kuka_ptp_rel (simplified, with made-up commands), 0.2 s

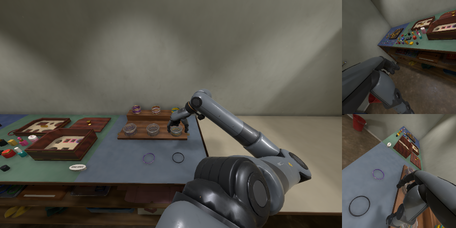R joints -47 48 62 134 92 -80 -24, 299 -503 154, 2 -5 -100, 93 36 0, 49, tips 17 2 124, 28 90 125, 6 44 75, -13 40 67. L joints 104 100 -86 108 -86 66 -148, 537 273 302, 0 0 -100, -100 0 0, 96, tips 17 13 122, 29 -106 123, 6 -107 125, -18 -107 121. Torso joints 573. Base. Head -60 33. Camera 95 -77 562, 42 -73 -55, -87 -50 0

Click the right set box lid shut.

END
